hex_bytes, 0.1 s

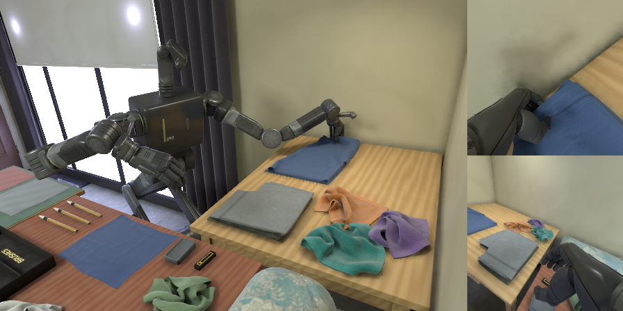R -204 421 826, 28 90 32, 91 -14 -39, 45, tips 15 17 124, 21 77 125, 4 77 125, -13 77 122, -28 79 109. L 487 619 1520, -1 100 -3, -56 -3 -83, 6, tips 17 -44 118, 21 -63 124, 4 -66 124, -13 -68 122, -27 -69 109. Base. Camera 1413, -3 40 92, 100 7 0

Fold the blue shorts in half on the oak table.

8008008008008008008788008008008008008008008008008008008008008008008028138027F27FA7FDE307FA8568228067CC8138007E680C7FF7E48027FF7E4800800800800
